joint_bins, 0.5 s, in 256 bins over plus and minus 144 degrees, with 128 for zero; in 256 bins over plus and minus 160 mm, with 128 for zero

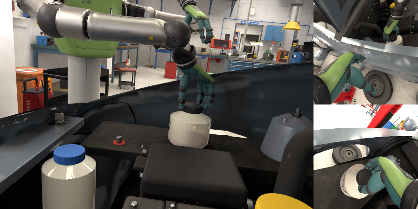R joints 76 8 -77 52 99 -64 -49, 639 55 951, 0 -2 -100, 8 100 -2, 55, tips 15 9 124, 21 79 125, 4 80 126, -13 77 122, -27 84 111. L joints 78 73 -54 136 73 -92 59, 424 267 1148, 0 0 -100, -100 0 0, 96, tips 15 12 123, 21 -106 124, 4 -106 125, -13 -107 122, -28 -104 102. Camera 1092 -487 1128, -72 64 -26, 64 76 9

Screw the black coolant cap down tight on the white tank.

129 131 124 135 123 135 144 96 131 161 118 127 110 124 129 117 125 128 126 128 128 125 129 128 128 128 128 128 128 128 255 128 128 128 128 128 128 128 128 128 128 128 128 128 128 128
